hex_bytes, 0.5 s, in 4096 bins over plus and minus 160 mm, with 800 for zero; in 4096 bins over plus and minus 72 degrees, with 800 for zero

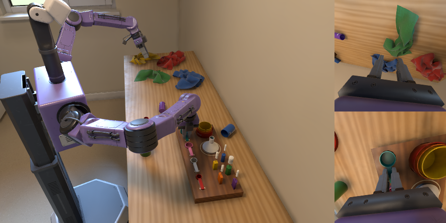R 87 794 845, -1 99 13, 99 -1 15, 12. L -138 665 1456, 40 91 -14, 1 15 99, 37. Base. Camera 844, 0 61 79, 100 0 0

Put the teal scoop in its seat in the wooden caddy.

8008008007FC8017FFB988008008008008008009A5800800800
